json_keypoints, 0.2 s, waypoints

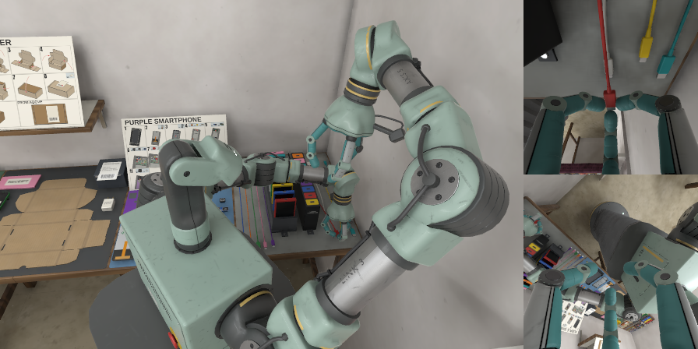R 318 -50 564, -26 3 -97, -96 10 26, 43, tips 0 -30 146, 26 14 147, -26 14 147. L 581 58 39, -13 -21 -97, 99 -3 -12, 13, tips 0 16 133, 13 -9 133, -10 -6 130. Base. Camera -118 -382 1002, 47 59 -66, 80 -61 2
{"right": {"points": [348.7, -53.3, 679.5, 347.9, -53.4, 555.4, 287.4, -46.8, 571.8], "thumb": [0.0, -29.6, 146.3], "index": [25.7, 14.4, 146.6], "middle": [-25.7, 14.5, 146.6]}, "left": {"points": [596.5, 82.6, 155.2, 597.6, 57.1, 36.8, 565.2, 58.0, 40.8], "thumb": [0.0, 16.2, 132.8], "index": [12.8, -9.1, 132.9], "middle": [-9.6, -5.5, 129.9]}, "base": [0.0, 0.0, 0.000]}

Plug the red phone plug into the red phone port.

{"right": {"points": [348.7, -53.7, 679.5, 347.9, -53.8, 555.4, 287.4, -47.2, 571.8], "thumb": [0.0, -29.8, 146.3], "index": [26.0, 14.6, 146.7], "middle": [-26.0, 14.6, 146.7]}, "left": {"points": [613.9, 74.6, 220.4, 610.3, 53.0, 102.0, 590.5, 53.9, 104.1], "thumb": [0.0, 13.1, 130.7], "index": [9.8, -4.2, 130.4], "middle": [-9.8, -5.6, 129.8]}, "base": [0.1, -0.2, 0.000]}
